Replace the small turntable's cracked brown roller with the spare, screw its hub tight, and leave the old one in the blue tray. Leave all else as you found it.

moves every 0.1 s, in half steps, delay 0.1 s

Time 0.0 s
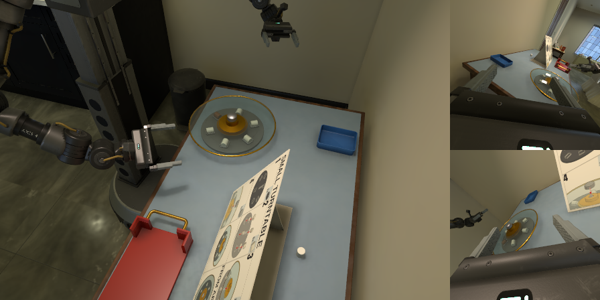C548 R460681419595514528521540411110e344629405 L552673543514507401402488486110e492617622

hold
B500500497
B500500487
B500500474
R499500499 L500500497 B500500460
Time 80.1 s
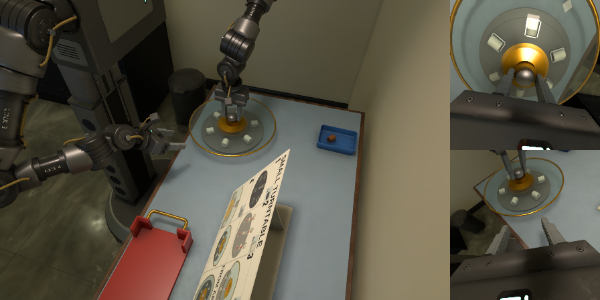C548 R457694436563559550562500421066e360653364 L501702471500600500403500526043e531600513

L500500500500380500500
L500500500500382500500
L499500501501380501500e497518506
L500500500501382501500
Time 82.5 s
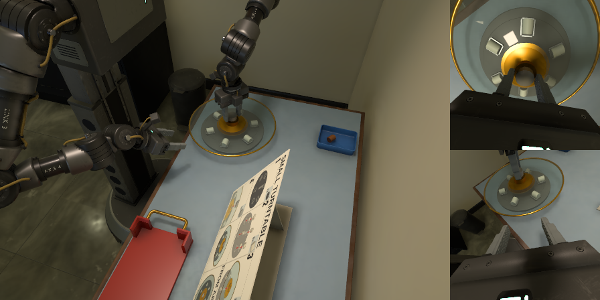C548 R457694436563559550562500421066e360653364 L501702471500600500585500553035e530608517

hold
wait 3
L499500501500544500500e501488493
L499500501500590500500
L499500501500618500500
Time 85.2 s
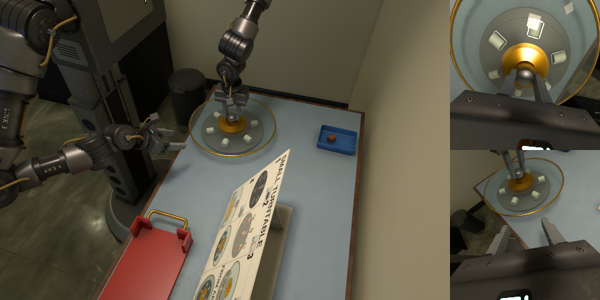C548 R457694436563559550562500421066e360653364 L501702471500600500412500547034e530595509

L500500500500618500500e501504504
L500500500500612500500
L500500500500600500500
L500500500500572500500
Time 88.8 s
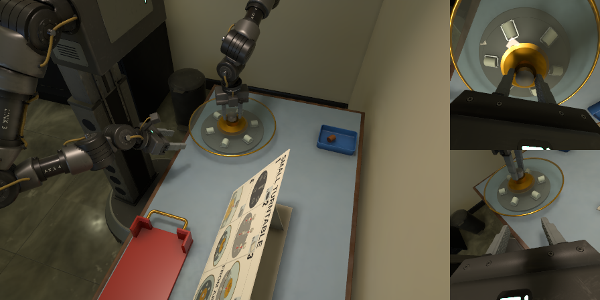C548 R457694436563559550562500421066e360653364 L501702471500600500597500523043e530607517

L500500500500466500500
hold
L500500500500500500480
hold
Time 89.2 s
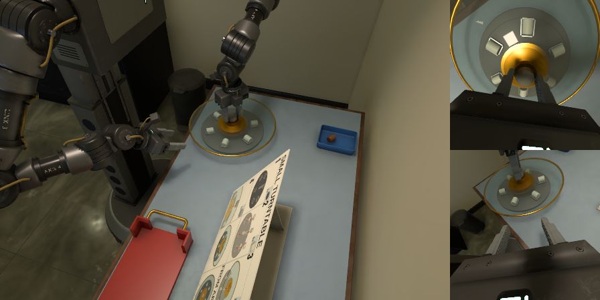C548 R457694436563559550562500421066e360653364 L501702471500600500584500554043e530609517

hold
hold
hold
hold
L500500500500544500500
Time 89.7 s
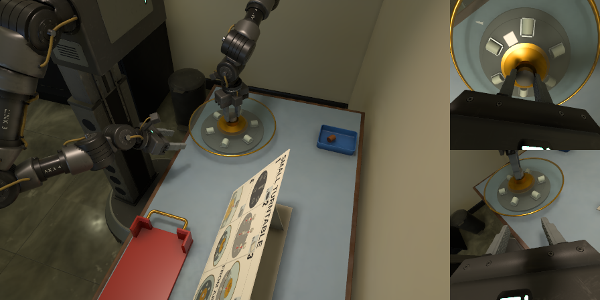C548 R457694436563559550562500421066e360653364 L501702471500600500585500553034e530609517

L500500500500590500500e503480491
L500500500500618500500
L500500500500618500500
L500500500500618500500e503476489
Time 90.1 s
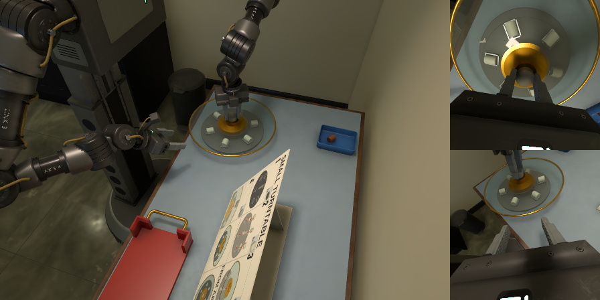C548 R457694436563559550562500421066e360653364 L501702471500600500600500499034e530605516

L500500500500620500500
L500500500500620500500
L500500500500620500500e501478490
L500500500500618500500
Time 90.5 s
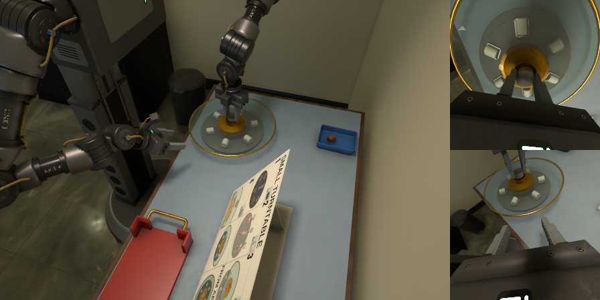C548 R457694436563559550562500421066e360653364 L501702471500600500575500434034e530602514

L500500500500618500500e500474486
L500500500500618500500
L500500500500620500500
L500500500500620500500e498474484
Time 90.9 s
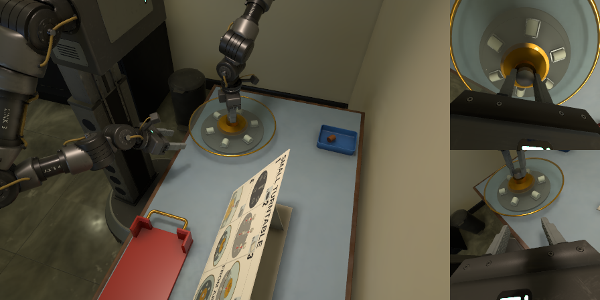C548 R457694436563559550562500421066e360653364 L501702471500600500505500400034e530597511

L500500500500620500500e497488489
L500500500500620500500
L500500500500620500500e500500500
L500500500500620500500e501504504
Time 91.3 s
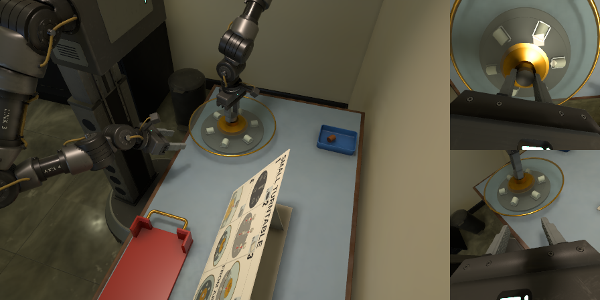C548 R457694436563559550562500421066e360653364 L501702471500600500424500435034e530594508

L500500500500620500500
L500500500500620500500e501502504
L500500500500618500500
L500500500500620500500e500494497
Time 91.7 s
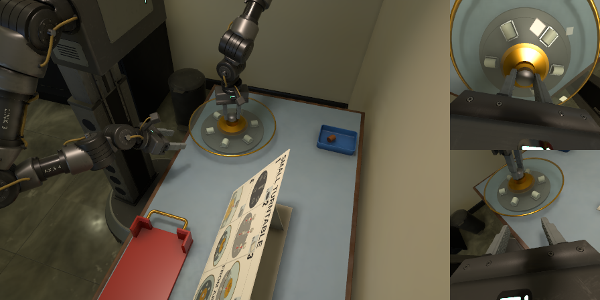C548 R457694436563559550562500421066e360653364 L501703471500600500400500499034e530594509

L500500500500618500500e501504504
L500500500500618500500
L500500500500618500500e501498501
L500500500500612500500e500502500
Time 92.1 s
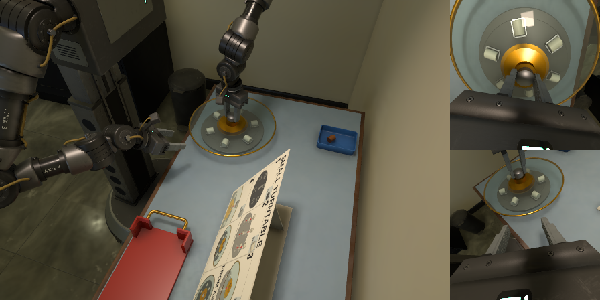C548 R457694436563559550562500421066e360653364 L501703471500600500430500571034e530595509

L500500500500600500500
L500500500500572500500
L500500500500542500510
L500500500500518500509
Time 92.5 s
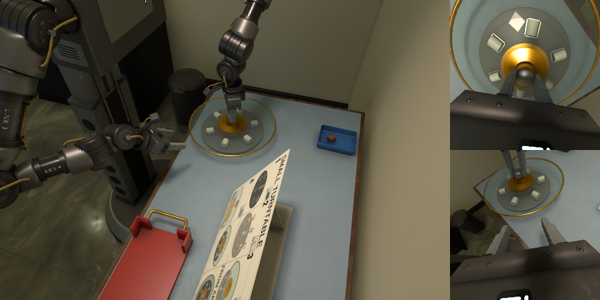C548 R457694436563559550562500421066e360653364 L501703471500600500489500599034e530594508

hold
hold
L500500500500492500500
L500500500500454500500
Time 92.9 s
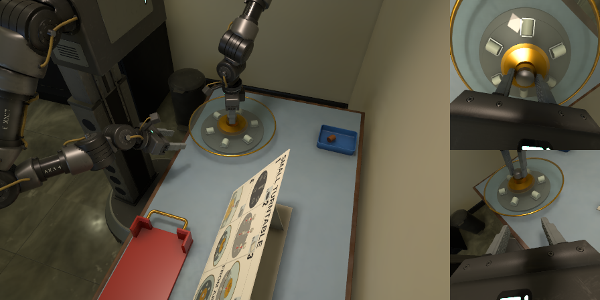C548 R457694436563559550562500421066e360653364 L501703470500600500497500600043e530594508

L499500501500412500500
L500500503500388500500
L501500501500382500500
L500500500500380500500
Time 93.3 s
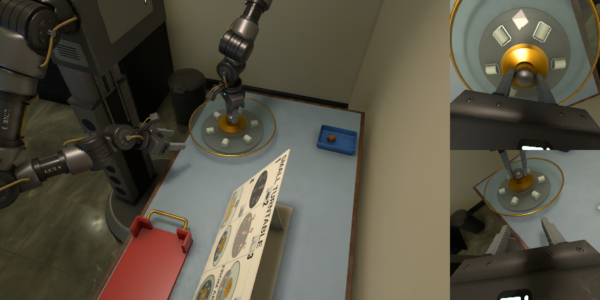C548 R457694436563559550562500421066e360653364 L501703471500600500451500587043e530597510

L499500499500380500500
L500500500500380500500
L500500500500382500500e500518511
L500500500500380500500
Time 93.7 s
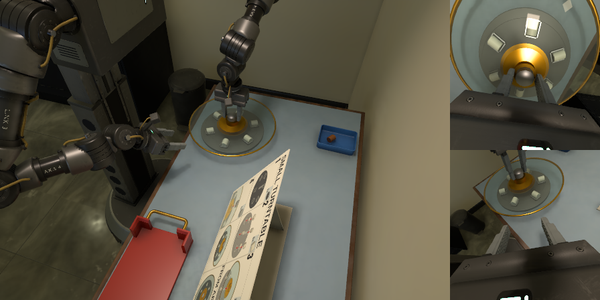C548 R457694436563559550562500421066e360653364 L501703470500600500403500525043e531602514

L499500501500382500500
L499500501500380500500
L500500500500382500500
L500500500500382500500
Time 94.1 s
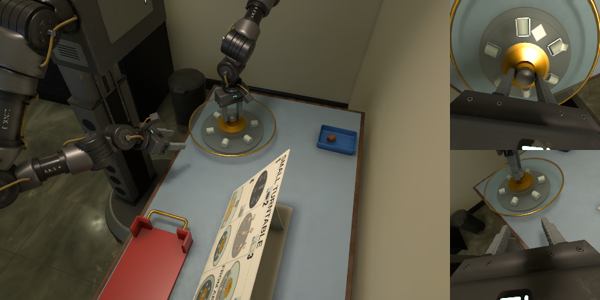C548 R457694436563559550562500421066e360653364 L501703471500600499415499448043e530606517

L500500500501382501500e497504497
L500500500501380501500e500492494
L501500499501380499500
L500500500500380500500e499502499
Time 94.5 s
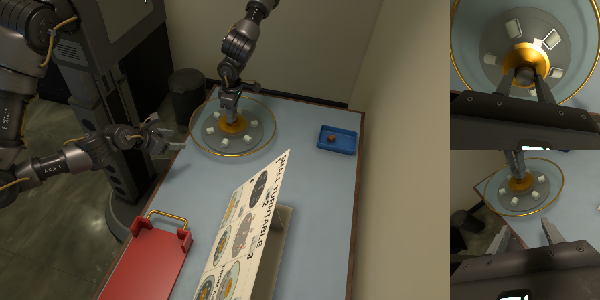C548 R457694436563559550562500421066e360653364 L501702471500600500489500401043e530608517

L499500501500382500500e500496497
L501498501500382500500
L499500501500380500500e499500496
L500502500500380500500e501496499
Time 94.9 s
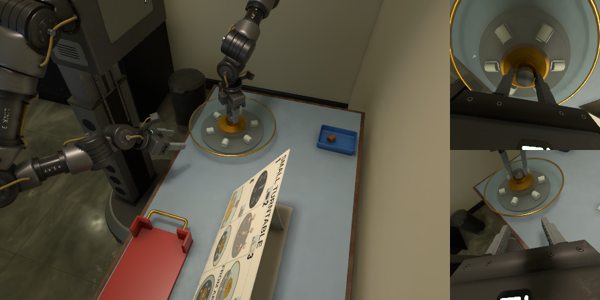C548 R457694436563559550562500421066e360653364 L501702471500600500555500417043e530608517

L501500499500380500500
L500500500501380501500e500500500
L499500501501382501500e501496499
L500498500500382500500
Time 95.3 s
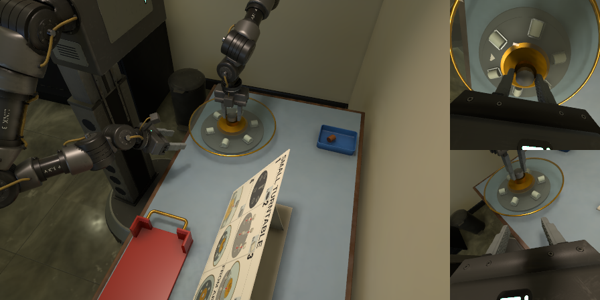C548 R457694436563559550562500421066e360653364 L501703471500600500600500493043e530608517

L499500501500388500500
L500500500500424500500
L500500500500468500500
hold
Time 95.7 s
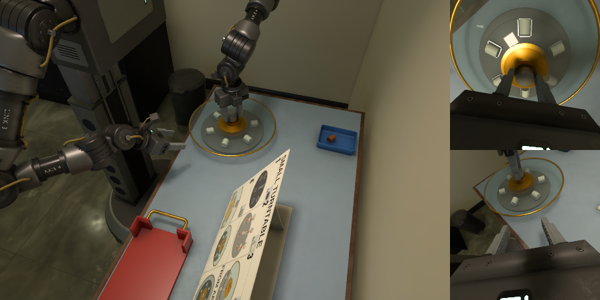C548 R457694436563559550562500421066e360653364 L501703471500600500586500551043e530610518

L500500500500500500480
L500500500
hold
hold
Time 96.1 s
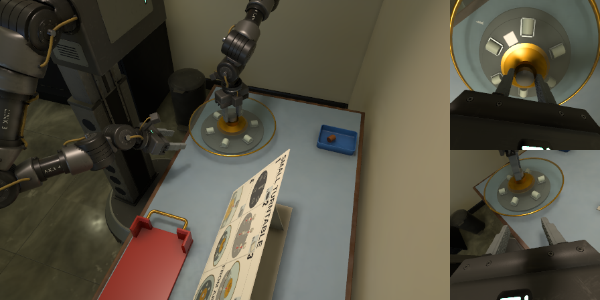C548 R457694436563559550562500421066e360653364 L501703471500600500584500554041e530610518

hold
hold
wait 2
L500500500500546500500e503486494
L500500500500590500500
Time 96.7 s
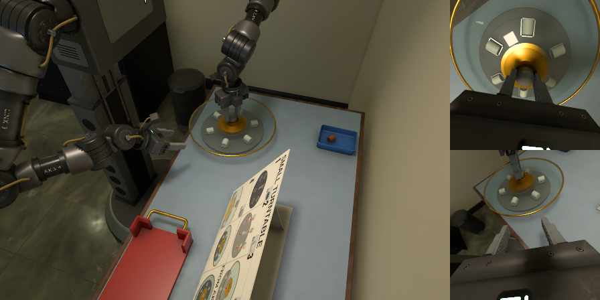C548 R457694436563559550562500421066e360653364 L501703471500600500585500552034e530610518

L500500500500616500500
L500500500500616500500e503476489
L500500500500618500500
L500500500500618500500
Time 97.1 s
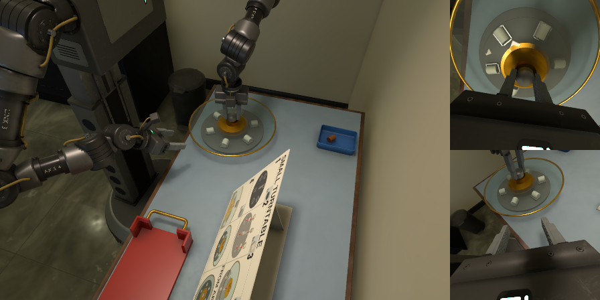C548 R457694436563559550562500421066e360653364 L501703471500600500598500480034e530606516

L500500500500618500500
L500500500500618500500e501476487
L500500500500618500500
L500500500500618500500
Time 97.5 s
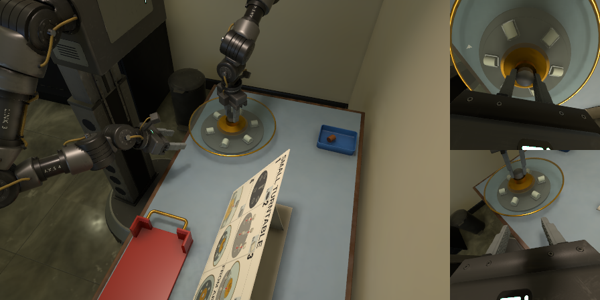C548 R457694436563559550562500421066e360653364 L501703471500600500545500411034e530601513

L500500500500618500500e500476486
L500500500500620500500
L500500500500620500500e498470482
L500500500500618500500
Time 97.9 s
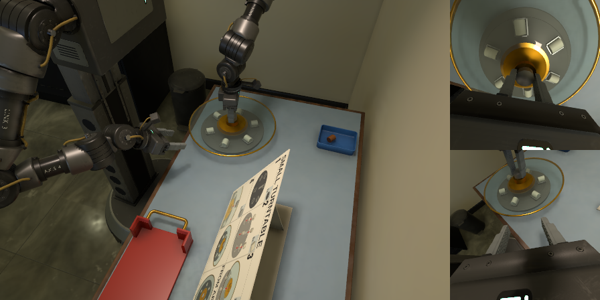C548 R457694436563559550562500421066e360653364 L501703471500600500477500403034e530598511

L500500500500616500500e500494497
L500500500500618500500
L500500500500618500500
L500500500500618500500e500500500
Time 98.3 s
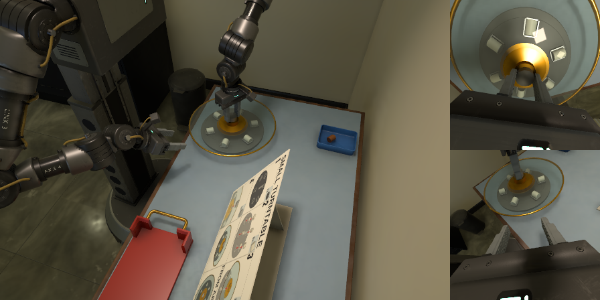C548 R457694436563559550562500421066e360653364 L501703471500600500410500457034e530594508

L500500500500618500500
L500500500499618501500e502506507
L500500500500618500500e501504504
L500500500500616500500
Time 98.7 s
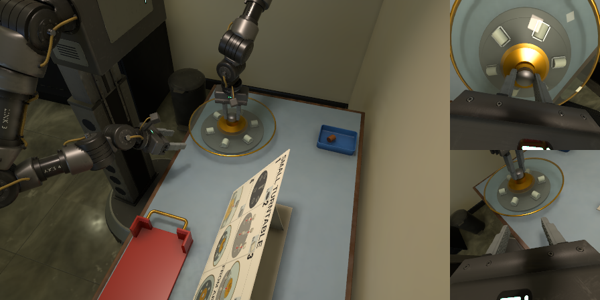C548 R457694436563559550562500421066e360653364 L501703471500600500406500535034e530595509

L500500500500602500500e500500500
L500500500500588500500e503500506
L500500500500570500500
L500500500500556500500
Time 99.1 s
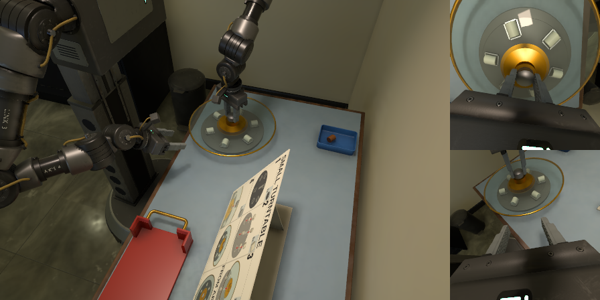C548 R457694436563559550562500421066e360653364 L501703471500600500438500579034e530595509

L500500500500544500500
L500500500500534500500
L500500500500520500500
hold
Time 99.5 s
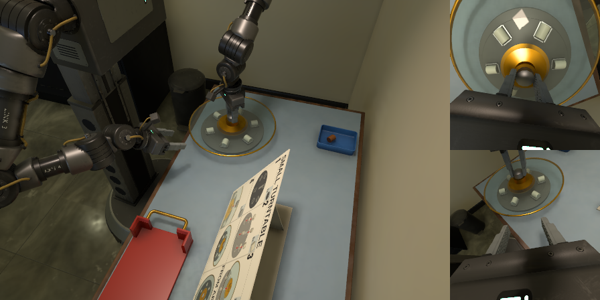C548 R457694436563559550562500421066e360653364 L501703471500600500461500592036e530594508

hold
L500500500500502500521
hold
hold
hold
